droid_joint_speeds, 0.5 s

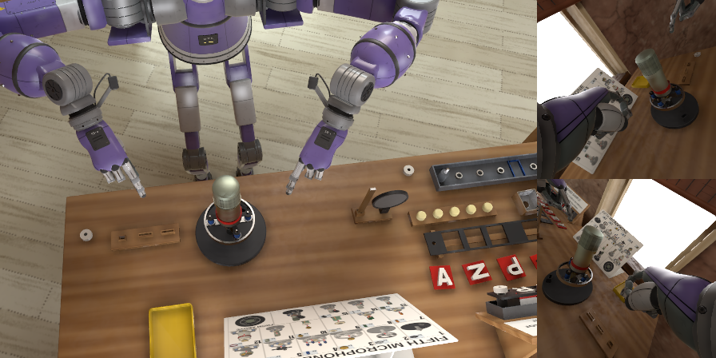R joints 143 80 -105 133 73 -55 39, 466 -222 230, 16 7 -98, 92 36 18, 0, tips 33 78 95, 29 109 121, 5 40 64, -10 38 59. L joints 130 67 -95 117 86 -50 15, 513 173 217, 10 -7 -99, -77 63 -12, 0, tips 33 -78 94, 29 -110 121, 5 -41 64, -10 -37 59. Torso joints 408. Base. Camera 988 -22 1147, -45 10 -89, 17 99 3

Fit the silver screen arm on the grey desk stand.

[0.02, 0.13, 0.02, -0.03, 0.04, 0.02, -0.12, 1.00, 0.000, 0.000, 0.000, 0.000, 0.000, 0.000, 0.000, 0.000, 0.000, 0.000, 0.000, 0.000, 0.08, 0.45, 0.08, 0.42, -0.38, -0.16, 0.60, 1.00, 0.000, 0.000, 0.000, 0.000, 0.000, 0.000, 0.000, 0.000, 0.000, 0.000, 0.000, 0.000, 0.001, 0.000, 0.000, 0.000]
